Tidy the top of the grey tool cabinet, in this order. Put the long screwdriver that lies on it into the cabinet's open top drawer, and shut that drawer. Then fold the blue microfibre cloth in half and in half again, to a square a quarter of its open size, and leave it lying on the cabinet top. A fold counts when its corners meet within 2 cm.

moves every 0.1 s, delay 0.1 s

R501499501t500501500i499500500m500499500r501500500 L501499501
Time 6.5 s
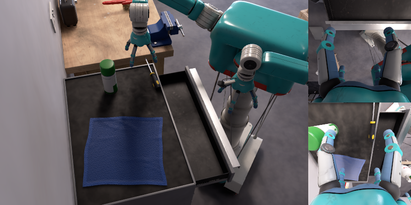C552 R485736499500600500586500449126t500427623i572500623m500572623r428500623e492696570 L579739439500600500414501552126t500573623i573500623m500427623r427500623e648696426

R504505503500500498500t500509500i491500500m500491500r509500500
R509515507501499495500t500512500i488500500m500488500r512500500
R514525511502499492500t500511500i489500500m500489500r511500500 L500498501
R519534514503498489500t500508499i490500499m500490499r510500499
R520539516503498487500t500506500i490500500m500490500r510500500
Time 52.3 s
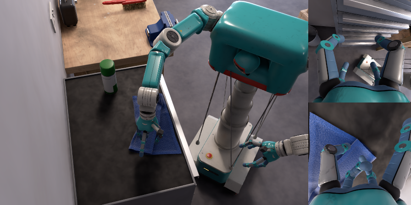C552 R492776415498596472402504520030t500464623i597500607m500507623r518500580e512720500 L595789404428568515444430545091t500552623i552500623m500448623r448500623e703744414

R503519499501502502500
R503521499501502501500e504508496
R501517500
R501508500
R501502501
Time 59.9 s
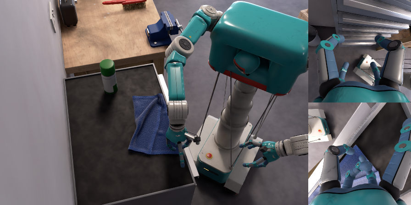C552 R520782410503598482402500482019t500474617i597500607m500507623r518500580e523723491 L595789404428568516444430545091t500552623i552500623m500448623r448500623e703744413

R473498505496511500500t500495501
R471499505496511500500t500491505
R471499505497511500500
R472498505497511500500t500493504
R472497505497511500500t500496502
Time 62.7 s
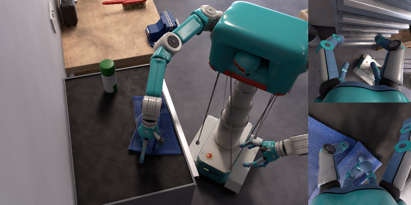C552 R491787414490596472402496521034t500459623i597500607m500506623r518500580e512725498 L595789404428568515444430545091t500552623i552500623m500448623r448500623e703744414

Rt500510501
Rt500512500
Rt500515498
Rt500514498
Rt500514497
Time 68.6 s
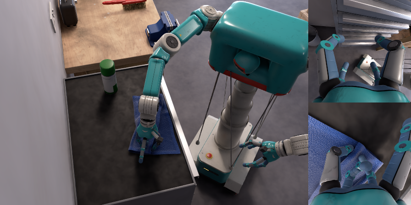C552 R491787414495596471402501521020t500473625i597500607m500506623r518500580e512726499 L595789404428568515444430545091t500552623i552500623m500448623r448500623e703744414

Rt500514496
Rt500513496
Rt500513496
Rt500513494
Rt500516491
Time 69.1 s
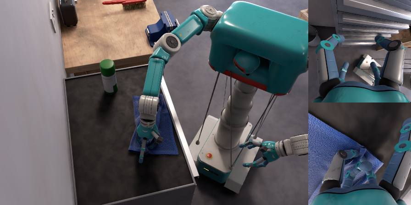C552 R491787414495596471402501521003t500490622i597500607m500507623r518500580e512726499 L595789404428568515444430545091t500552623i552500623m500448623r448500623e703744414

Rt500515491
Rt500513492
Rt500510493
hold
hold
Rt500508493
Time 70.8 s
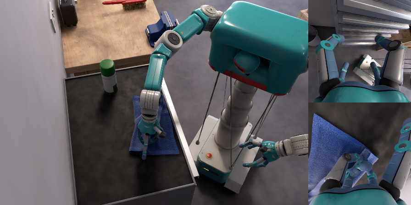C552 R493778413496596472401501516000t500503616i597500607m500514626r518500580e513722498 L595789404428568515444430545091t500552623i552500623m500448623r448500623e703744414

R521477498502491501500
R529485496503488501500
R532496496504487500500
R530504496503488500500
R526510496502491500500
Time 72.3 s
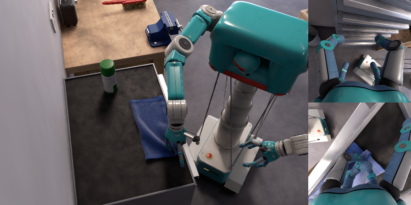C552 R521781409504598481402500480000t500503615i597500607m500514626r518500580e524723491 L595789404428568515444430545091t500552623i552500623m500448623r448500623e703744413

R505505505
R505506506
R504505505
R503503503
hold
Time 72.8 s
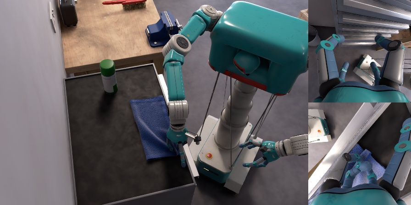C552 R523785411504598481402500480000t500503615i597500607m500514626r518500580e521723493 L595789404428568515444430545091t500552623i552500623m500448623r448500623e703744413

hold
Rt500495504m500494497
Rt500491502m500490495
hold
R501498501t500491502m500490495
Rt500492501m500492495
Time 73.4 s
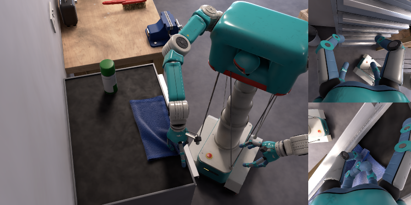C552 R523785411504598481402500480000t500496617i597500607m500509624r518500580e521723493 L595789404428568515444430545091t500552623i552500623m500448623r448500623e703744413

Rt500492501
Rt500492501m500493496
Rt500492500m500495497
Rt500491501
Rt500490501
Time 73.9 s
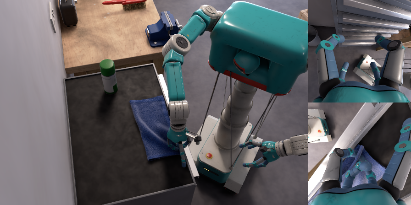C552 R523785411504598481402500480004t500485618i597500607m500502620r518500580e521722493 L595789404428568515444430545091t500552623i552500623m500448623r448500623e703744413

Rt500488502
Rt500488502
Rt500489501
hold
hold
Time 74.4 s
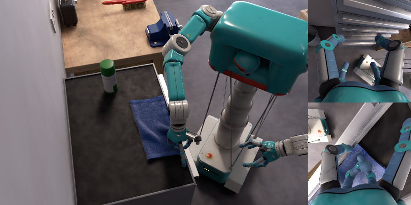C552 R523785411504598481402500480019t500468620i597500607m500501619r518500580e521722493 L595789404428568515444430545091t500552623i552500623m500448623r448500623e703744413

R500486503
R499475507500501500500t500499501
R497479512501507500500t500497502
R495489518502514500500t500496502
R494496523502517499500t500495502e485481516
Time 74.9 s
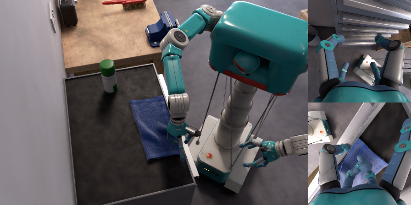C552 R522778415503598482401500488023t500464622i597500607m500501619r518500580e519717496 L595789404428568515444430545091t500552623i552500623m500448623r448500623e703744413

R493498526502518499500
R493498527502518499500t500498501
R493498527502518499500
R493498527502518499500
R493499528503518499500
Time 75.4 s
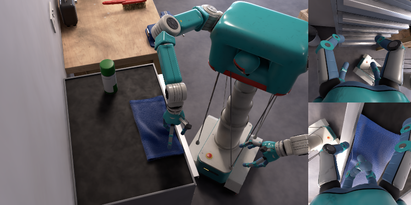C552 R517777429499599486402502522027t500460623i597500607m500501619r518500580e510708506 L595789404428568516444430545091t500552623i552500623m500448623r448500623e703744413

R493498528503518499500
R493499527502518499500
R493498527502518499500e493487516
R492498527502519499500e494487517
R493498527502518499500e493489517
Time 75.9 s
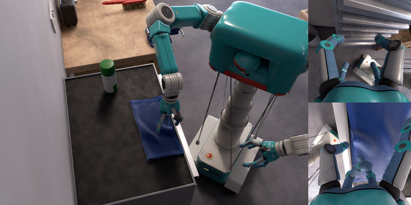C552 R513777444496600491416502554027t500460623i597500607m500501619r518500580e505701516 L595789404428568516444430545091t500552623i552500623m500448623r448500623e703744413

R493499528503518498500e493491517
R492498528503518498500
R492499528503518499500
R493499527502518499500
R493499527502518499500
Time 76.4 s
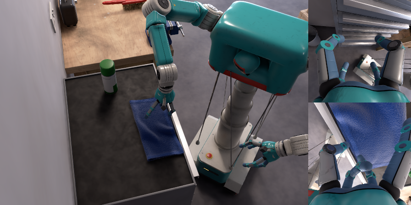C552 R509777459497600497439500580027t500460623i597500607m500501619r518500580e501696526 L595789404428568516444430545091t500552623i552500623m500448623r448500623e702744414

R492499527503518499500
R493498527503518499500e498492517
R494499525502516499500e506483512
R495498522502514500500e515475506
R496498516501510500500e515479501
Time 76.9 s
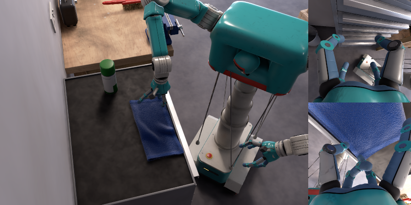C552 R505778473498600502468498595027t500460623i597500607m500501619r518500580e500691535 L595789404428568515444430545091t500552623i552500623m500448623r448500623e703744413

R498498510501506500500e510488500
R498499505501503500500e504495499
Re501499499
R501498500500500500500
R501498500
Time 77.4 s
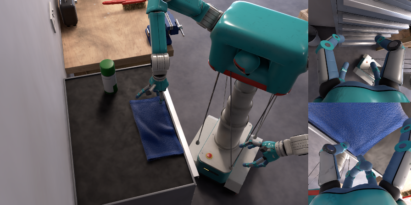C552 R504778476499600504477496597027t500460623i597500607m500501619r518500580e504684536 L595789404428568515444430545091t500552623i552500623m500448623r448500623e703744414

hold
hold
Rt500511501m500505500
Rt500507503
Rt500507502
Rt500508502m500505500
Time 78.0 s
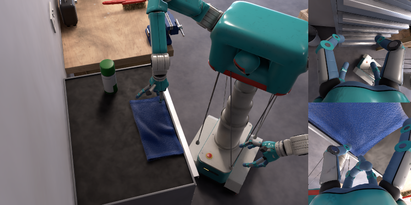C552 R504777476499600503477496597023t500467625i597500607m500504618r518500580e504684536 L595789404428568515444430545091t500552623i552500623m500448623r448500623e703744414

Rt500510501m500506501
Rt500511500m500506501
Rt500513498m500507502
Rt500514497m500508502
Rt500514496m500508502
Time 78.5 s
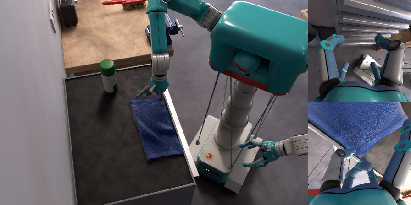C552 R504777476499600503477496597016t500482625i597500607m500512620r518500580e504684536 L595789404428568515444430545091t500552623i552500623m500448623r448500623e703744414

Rt500513496m500508502
Rm500508501
Rt500507496m500508501
R500500501t500505496m500508501
R500507502499500499500m500509501
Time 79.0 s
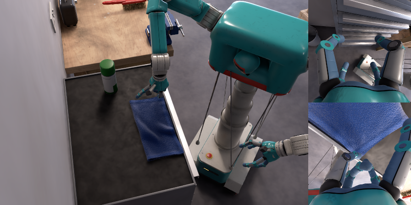C552 R504778476499600503477496597012t500499619i597500607m500524622r518500580e504684536 L595789404428568515444430545091t500552623i552500623m500448623r448500623e703744414

R500514503499499499500t500503497m500509501
R500516503m500509501
R501514502t500501499m500509500e501503493
R501507500m500508500e503500494
Rm500506500
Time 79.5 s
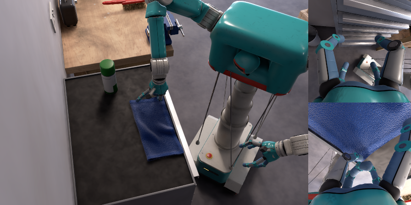C552 R504785477500600503476497597020t500501616i597500607m500535623r518500580e503687534 L595789404428568515444430545091t500552623i552500623m500448623r448500623e703744414

hold
hold
R500500501501500501500
R500502501505500501500
R501503500506500501500
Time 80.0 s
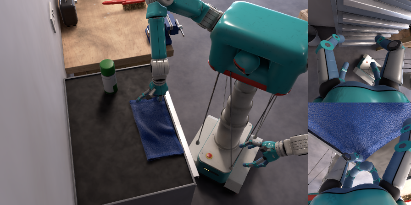C552 R503785477499600506476494597024t500501616i597500607m500539623r518500580e504687531 L595789404428568515444430545091t500552623i552500623m500448623r448500623e703744413

R501504500
R501504501
R500504501
R500504501
R501505501
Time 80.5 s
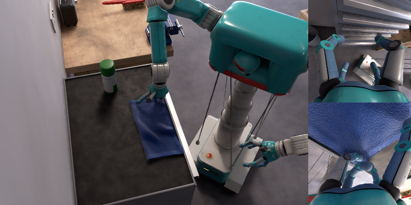C552 R504788477498600508476491597024t500502616i597500607m500539623r518500580e504688529 L595789404428568515444430545091t500552623i552500623m500448623r448500623e703744413

R501505501t500499501
R500499501
Rm500500501
R500499501
Rt500499501
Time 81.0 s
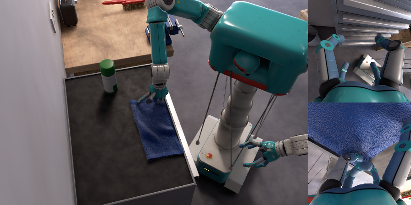C552 R504789477498600509476491597024t500502616i597500607m500540623r518500580e504689528 L595789404428568515444430545091t500552623i552500623m500448623r448500623e703744413

hold
hold
Rm500495499
Rm500494501
Rm500494501
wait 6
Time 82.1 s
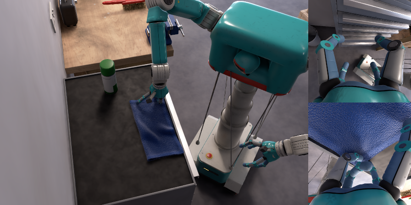C552 R504788477498600509476491597021t500502616i597500607m500536625r518500580e504689528 L595789404428568515444430545091t500552623i552500623m500448623r448500623e703744413

Rm500493500
Rm500493501
hold
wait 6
R500498501495500499500
R500496502492500498500
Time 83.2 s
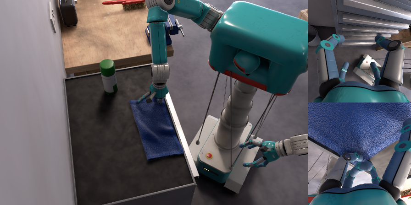C552 R504788477498600509476491597020t500502616i597500607m500535626r518500580e504689528 L595789404428568515444430545091t500552623i552500623m500448623r448500623e703744413

R500496502494500498500
R501497501497500499500m500496499
hold
Rm500498500
Rt500497502m500505498
hold
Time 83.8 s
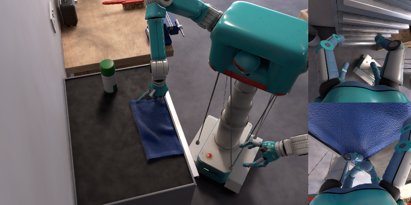C552 R504787477500600501476499597014t500501617i597500607m500529625r518500580e503688533 L595789404428568515444430545091t500552623i552500623m500448623r448500623e703744413

hold
Rm500507499
Rm500507500
hold
hold
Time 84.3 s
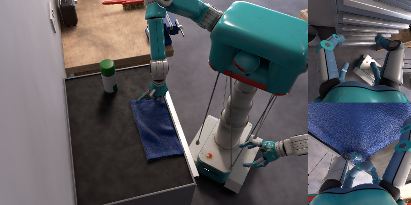C552 R504787477500600501476499597024t500499618i597500607m500536623r518500580e503688533 L595789404428568515444430545091t500552623i552500623m500448623r448500623e703744413

hold
hold
hold
Rt500499501
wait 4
Rt500499500
hold
hold
hold
R500500501
hold
R500500501
hold
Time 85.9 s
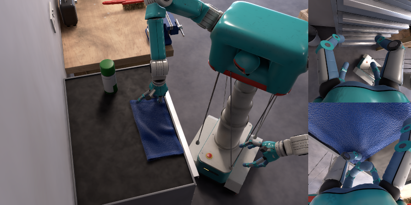C552 R504787477500600501476499597028t500498619i597500607m500539623r518500580e503688533 L595789404428568515444430545091t500552623i552500623m500448623r448500623e703744413

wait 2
Rm500494501
Rm500495502
Rm500490499
Rm500489498
Rm500489497
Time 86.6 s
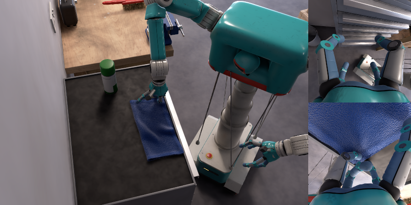C552 R504788477500600501476499597019t500498619i597500607m500531623r518500580e502688533 L595789404428568515444430545091t500552623i552500623m500448623r448500623e703744413

Rm500491498
Rm500492498
Rm500492499
Rm500492498
Rm500493498
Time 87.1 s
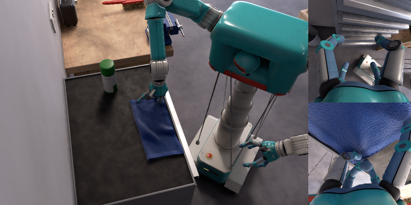C552 R504788477500600501476499597008t500498619i597500607m500519621r518500580e502688533 L595789404428568515444430545091t500552623i552500623m500448623r448500623e703744413

Rm500492498
Rm500493498
Rm500493498
Rm500492497
Rm500509502
Rm500510503
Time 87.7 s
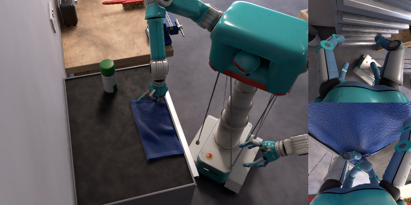C552 R504788477500600501476499597003t500497619i597500607m500513620r518500580e502688533 L595789404428568515444430545091t500552623i552500623m500448623r448500623e703744413

hold
Rm500510503
Rm500510502
Rm500509501
Rm500509500
